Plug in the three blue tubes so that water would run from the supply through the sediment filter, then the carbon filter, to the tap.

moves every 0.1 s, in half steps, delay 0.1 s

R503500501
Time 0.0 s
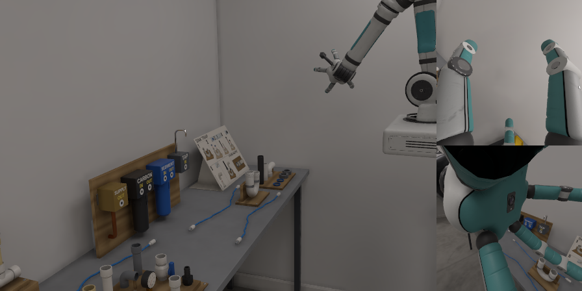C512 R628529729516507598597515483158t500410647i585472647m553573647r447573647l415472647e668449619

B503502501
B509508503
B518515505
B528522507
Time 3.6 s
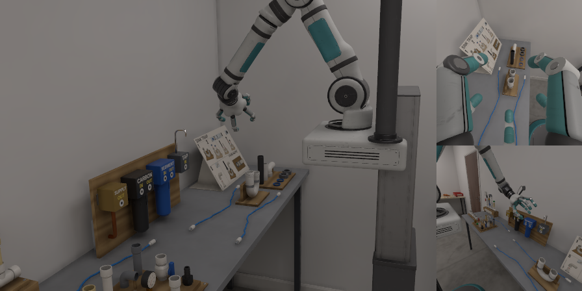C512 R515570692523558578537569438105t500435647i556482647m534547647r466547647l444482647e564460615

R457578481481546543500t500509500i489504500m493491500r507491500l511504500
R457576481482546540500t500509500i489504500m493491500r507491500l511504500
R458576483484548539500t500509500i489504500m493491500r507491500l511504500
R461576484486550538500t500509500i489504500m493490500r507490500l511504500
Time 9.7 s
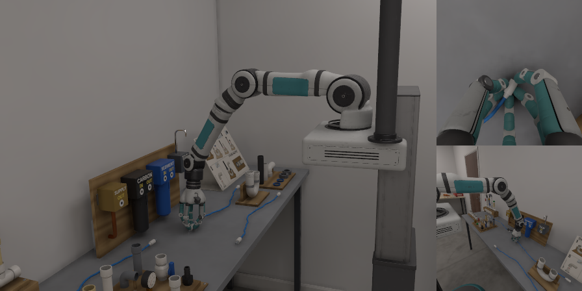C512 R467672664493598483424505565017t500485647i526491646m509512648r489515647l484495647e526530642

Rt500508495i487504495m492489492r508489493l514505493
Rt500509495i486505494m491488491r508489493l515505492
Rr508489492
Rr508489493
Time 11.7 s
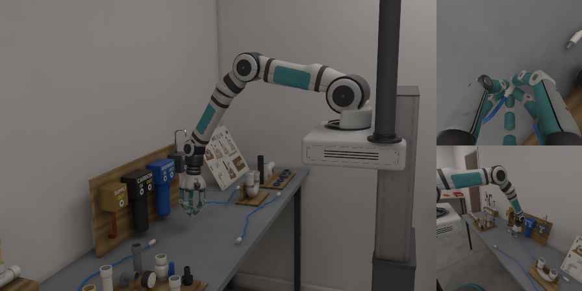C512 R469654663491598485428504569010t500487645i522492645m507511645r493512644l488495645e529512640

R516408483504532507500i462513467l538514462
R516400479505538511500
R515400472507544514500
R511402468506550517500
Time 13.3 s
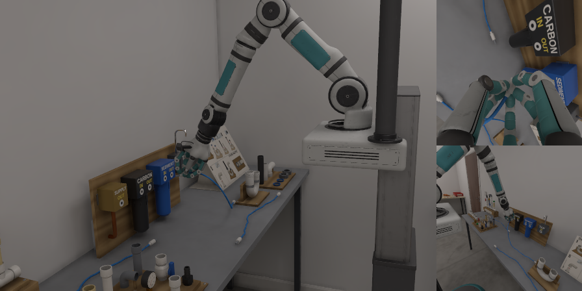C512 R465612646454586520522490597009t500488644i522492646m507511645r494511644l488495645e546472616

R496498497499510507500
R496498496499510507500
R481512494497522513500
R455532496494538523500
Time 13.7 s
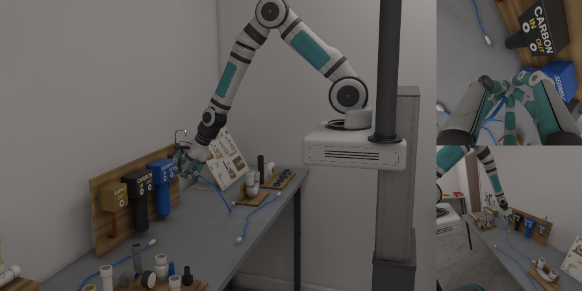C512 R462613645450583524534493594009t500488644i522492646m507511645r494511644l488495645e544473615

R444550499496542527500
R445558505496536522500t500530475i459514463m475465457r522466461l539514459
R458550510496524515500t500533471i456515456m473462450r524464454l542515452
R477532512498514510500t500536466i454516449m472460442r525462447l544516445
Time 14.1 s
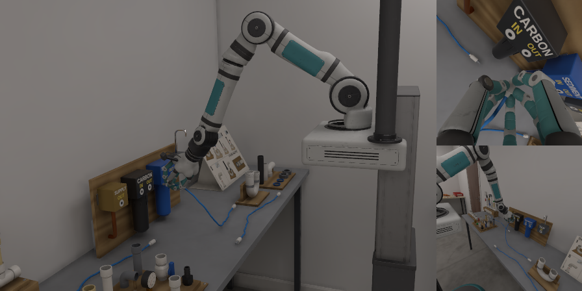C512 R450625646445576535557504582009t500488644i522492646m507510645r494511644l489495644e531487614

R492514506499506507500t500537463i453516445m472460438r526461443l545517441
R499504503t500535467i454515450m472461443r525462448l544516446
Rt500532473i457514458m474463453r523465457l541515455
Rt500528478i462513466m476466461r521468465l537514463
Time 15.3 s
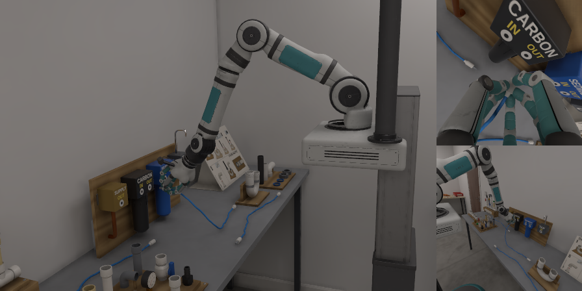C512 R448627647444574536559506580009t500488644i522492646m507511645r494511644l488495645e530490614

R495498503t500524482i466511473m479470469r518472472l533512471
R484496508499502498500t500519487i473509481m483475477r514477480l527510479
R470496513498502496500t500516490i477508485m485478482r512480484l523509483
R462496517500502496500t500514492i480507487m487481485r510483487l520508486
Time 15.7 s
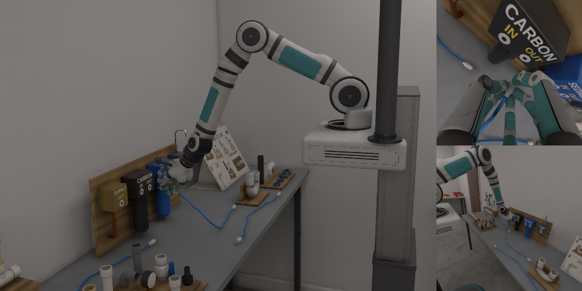C512 R444627649445575536560505580010t500487645i522492646m507510645r494511644l488495645e529491614

R469496513t500513493i483507489m488483487r509485489l518508488
R482496509t500512493i484506490m489484488r508486490l517507489
R492496506t500511494i485506491m490485489r508487491l516507490
R494498505t500510494i486505492m490486490r507487492l515507490
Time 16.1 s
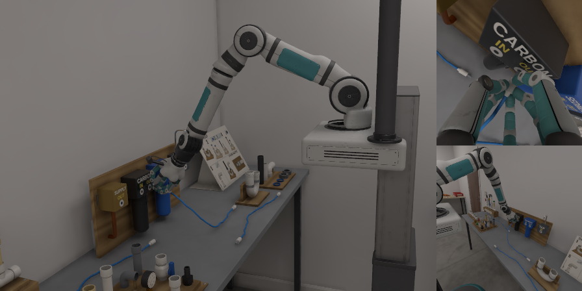C512 R438627651447576537561504579011t500487645i522492646m507511646r494512645l488494646e527494615

R496500506i487505492m491486490r507488492l514506491
R501502506t500510495i488505493m491487491
R501502506t500509495r507488492
R500502504
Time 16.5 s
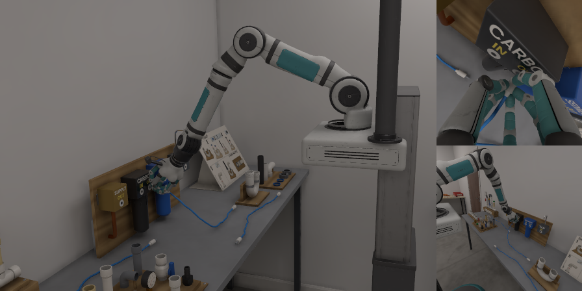C512 R437627652446576537561504580011t500486646i522492646m507511646r493512645l487494646e527495615

R497500504
R496498504t500511494i485506492m490485489r508486491l517507490
R496496504t500513493i484506491m489483488r509485489l518508488
Rt500513492i483506490m488482487r510484488l519508487
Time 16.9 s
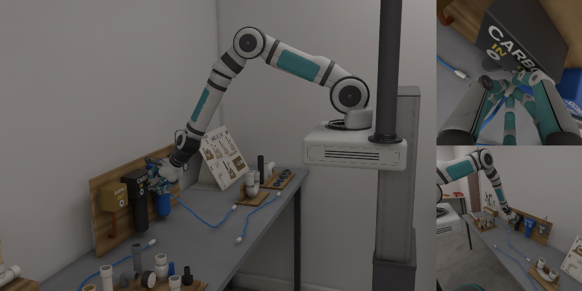C512 R437627652447576537560504580011t500487645i521492645m507511646r493512645l487495646e527495615

hold
hold
R498496505502500504500
R498496505503500510500
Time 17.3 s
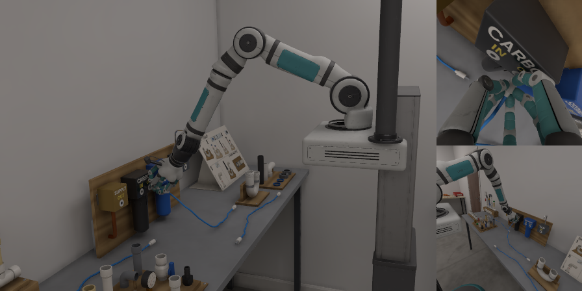C512 R437627652446576537560504580011t500487645i521492645m507511646r493512645l487495646e526495615

R496494504506498517500
R496492504509496522500
R494492505513496530500
R492494506515494535500
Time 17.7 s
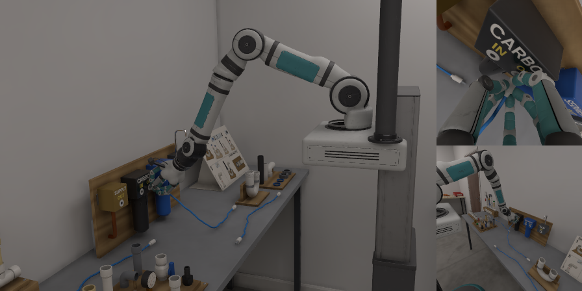C512 R437627652435565540558508581011t500487645i516494642m507511646r493512645l487495646e525497616

R490498507516494537500
R494502505514494538500t500512493i494502497m489484487r509485489l518507488
R494502505514494538500t500508496i500501501m492489492r506490494l513506493
R492500506516494537500t500504498i506499503m495494495r502495498l506503497
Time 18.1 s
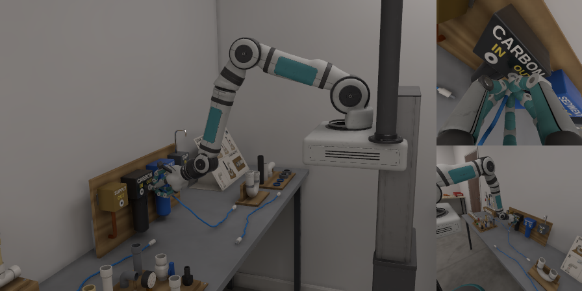C512 R437627652419541542551513585010t500487645i512496640m508510646r494511644l488495645e522506617

R492500506514494533500
R489498505513494530500
R489496505510496524500t500506497i500500501m493492494r502493497l508504496
R489494505506498517500t500507496i497501499m492491494r503492496l510505495
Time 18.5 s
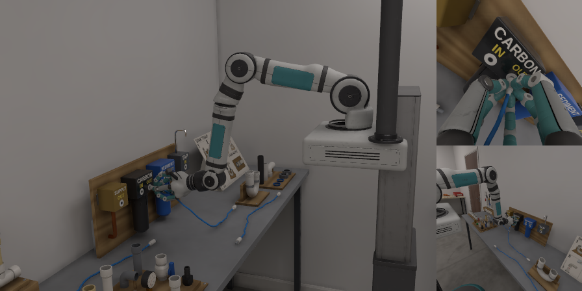C512 R437628652412521542545515588011t500486646i517495643m509510646r494511644l487494645e519517619

R489492505504498512500t500508496i496501498m491490493r504491496l511505494
Rt500509495i496501497m491489492r504490495l512505493
Rt500510495i496501498m490489491r505490494l513506492
Rt500511494m489488490r505489493l514506491
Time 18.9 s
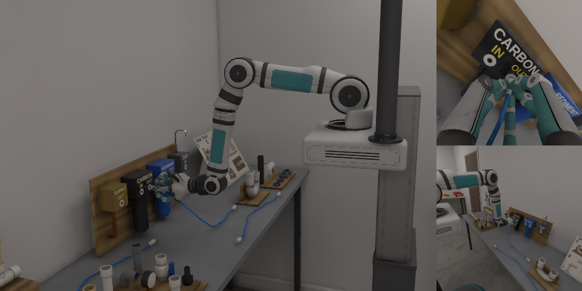C512 R437628652411517542544515589010t500486646i513496641m509509646r495511644l488494645e518519620

Ri496501498m488487490r506488493l515507491
Rt500512493i495502498m488486489r506487493l516507490
Rt500513492i494502497m487485488r507486492l517507489
R489492505501500502500t500514492i494502496m486485487r507485491l519508488
R491492504t500514491i493503495m486484486r508484490l520508487
R493490504497504495500t500515491i492503495m485483485r509484489
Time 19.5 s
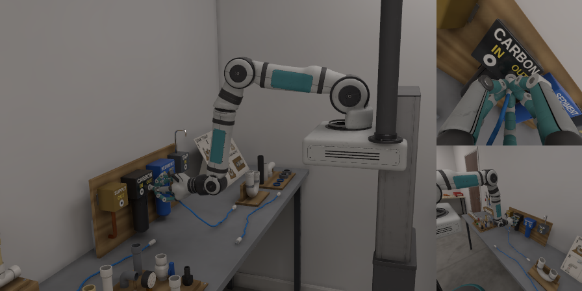C512 R437628652411517542544515588010t500486646i512496641m509509646r495511643l488495645e518519619

R493490504494506487500t500516490m484482484r509483488l521509485
R483490506496504491500t500517490i491503494m483481483r509482488l522509485
R474492511t500517489i490504493m483480482r510481487l523509483
R466492517500500500500t500518489i488504492m483479481r511480485l524509483
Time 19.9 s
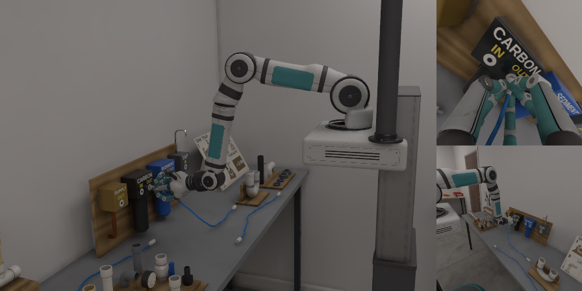C512 R436628652414525544548515587009t500487645i512496640m509509646r495511643l488495645e519515618

R461494520t500518488i487504491m482478480r512480484l525510482
R462494517t500519487i486505490m482478479r513479483l526510480
Rt500520487i485505490m481477478r513478483l527510480
R470496515t500520486i484505489m481477477r513477482l527510479
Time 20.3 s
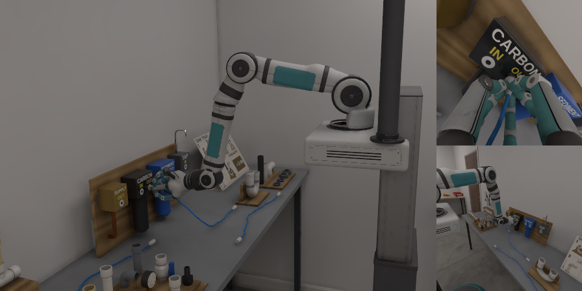C512 R435627653414525544548514586009t500487645i512496640m509509645r496511643l488495645e519515618

Rt500521486i483506488m480476476r513477481l528511478
Rt500522485i482506487m480475475r514476480l529511477
Rm479475474r515475479l530511476
R471496514t500523484i481507486m479474473r515475478l531512475
R480496510t500524483i480507485m478473472r515474477l531512474
R492496506i479507484m478473471r516473476l532512472
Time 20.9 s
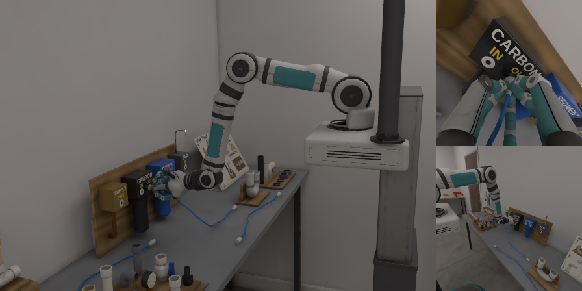C512 R435627653414525544548514587009t500487645i512496640m509509645r496511643l488495645e519515618

R501496502500500500500t500522485i482506487m479475475r514476480l529511477
R508498498t500519488i486505491m482479480r511480485l525510482
R509498500t500517489i489504492m483481482r509482487l522509484
Rt500516491i490504494m484482484r508485490l520508486
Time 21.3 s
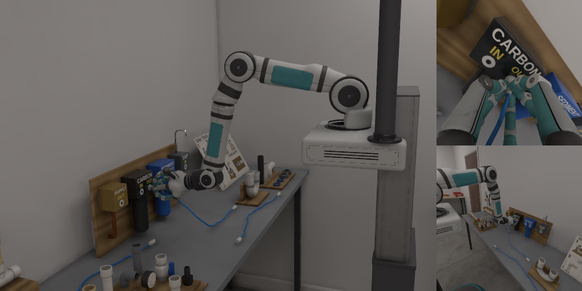C512 R436628653414526544548514586008t500486646i513495641m510508646r497509642l489495645e519514618

Rt500515491i492503495m485484485r507487491l519508487
Rt500514492i493503496m485484486r506487492l518507488
R504496500500500500500t500513492m486485487r506488492l517507489
Rt500507495i498501499m491492492r501494496l509504494
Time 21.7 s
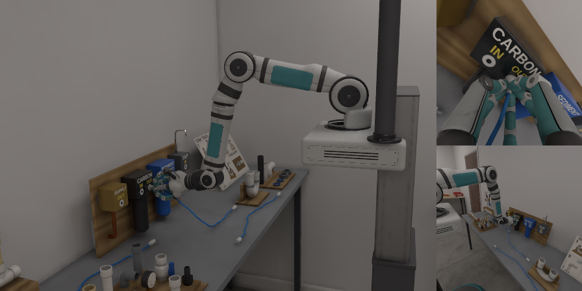C512 R436628653414526544548514586008t500486646i512495641m510509646r497509643l489495645e519514618

Rt500495499i507498504m500504498r493505502l495499500
Rt500488501i512497506m505512501r488512504l487496502
Rt500487501i513496505m506513501r488513504l486496502
Rt500492501i508498503
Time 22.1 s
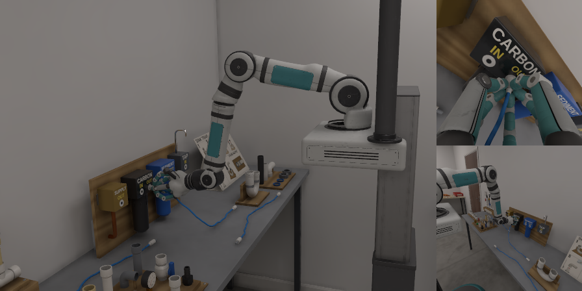C512 R436627652414526544548514586018t500481645i518494644m510513645r491513644l485495645e519514618

Ri503499501m503504501r497504501l495499501
hold
R506498499
R515496495499500498500m500499500
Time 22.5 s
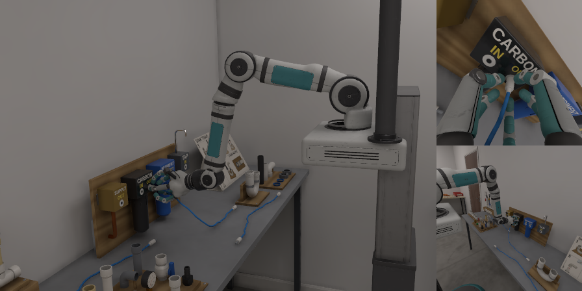C512 R436627652414526544548514586038t500473646i525492647m516522647r484522647l475492647e519514618

R526490489499498494500
R540478482497498490500
R549466478494498487500
R544454476494500487500
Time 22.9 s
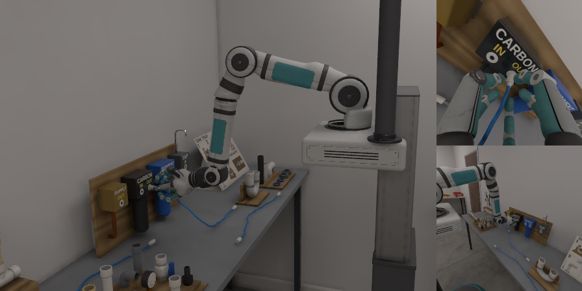C512 R443624649415531542548513587037t500473646i525492647m516521647r484522647l475492647e522504616

R537450484498506487500
R539466503502524481500
R546488524505542475500
R555506542503552474500
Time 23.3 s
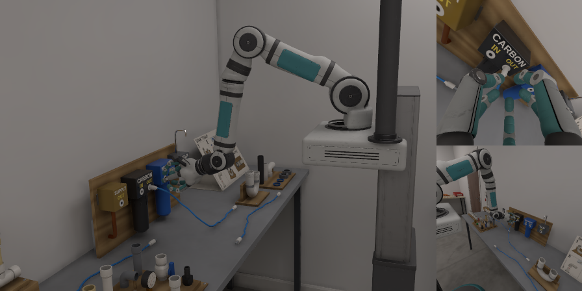C512 R452617648426542552560507580037t500473646i525492647m516521647r484522647l475492647e527492609

R563518558496556475500
R569526566490558476500
R569530571483558479500
R569532571477558485500
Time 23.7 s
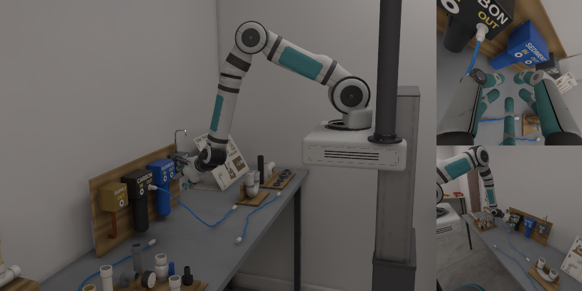C512 R465621659456554572584496554037t500473646i525492647m516521647r484522647l475492647e527491609

R567534572474558488500
R564536571470556493500
R564536569468556498500
R564536569469556504500
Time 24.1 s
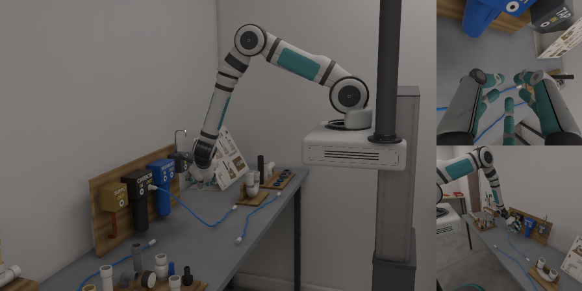C512 R480629674494571570599495514037t500473646i525492647m516521647r484522647l475492647e528493618

R561536568469554509500
R561538568468552512500
R563538567470552515500
R562540565471552519500
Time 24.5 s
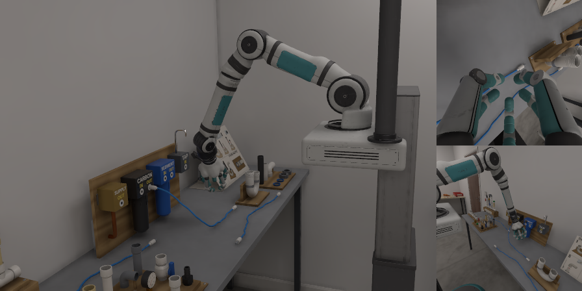C512 R495639691515588546595499469037t500473646i525492647m516521647r484522647l475492647e534498638

R559542560472552521500
R551540553476546523500
R544534543482540522500
R532524529487528515500
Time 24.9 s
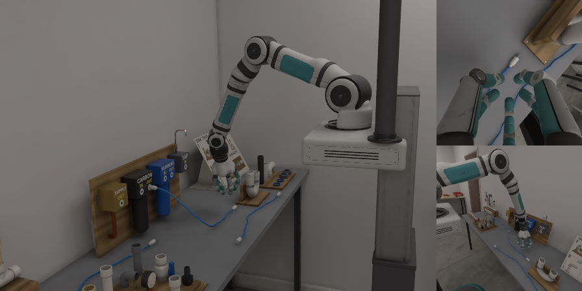C512 R507649703513597522577504436037t500473646i525492647m516521647r484522647l475492647e542503653

R517516516492516511500
R507506505496508506500
hold
hold
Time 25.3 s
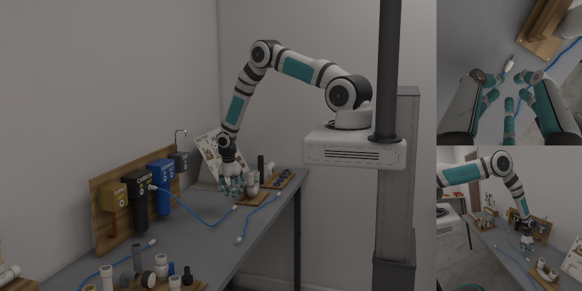C512 R510652706508598515569506427037t500473646i525492647m516521647r484522647l475492647e545505656

hold
R502498499
hold
R501500497
R502500495
hold
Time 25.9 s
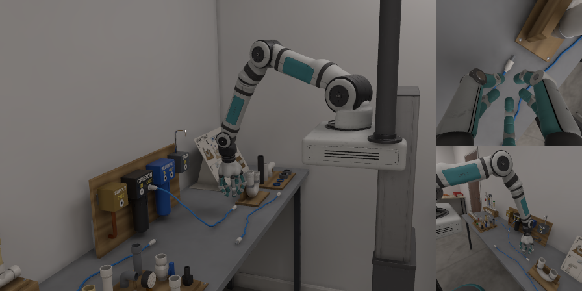C512 R510652706508598515569506428037t500473646i525492647m516521647r484522647l475492647e544505656

hold
hold
R502506504
R503518510500496500500
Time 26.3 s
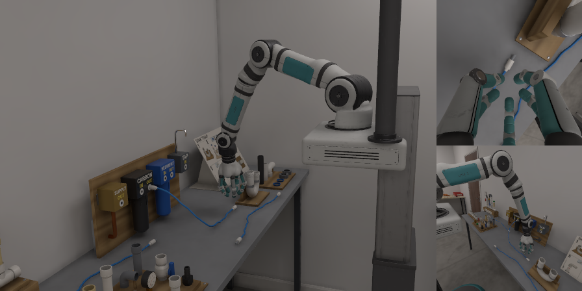C512 R510653706508598516569506428037t500473646i525492647m516521647r484522647l475492647e544506656

R503538519499492498500
R501552529500492500500
R504558525500492500500
R504552518502492499500
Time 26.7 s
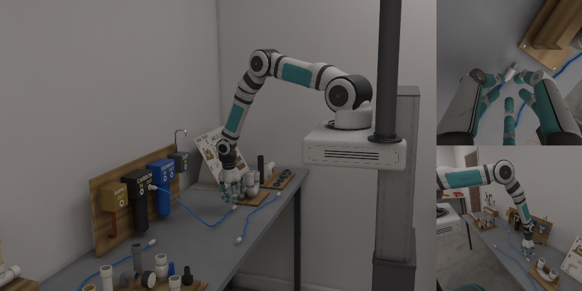C512 R511664711508598515573504432037t500473646i525492647m516521647r484522647l475492647e544517660

R504538509
R504524504
R503512501501500502500
R502506499
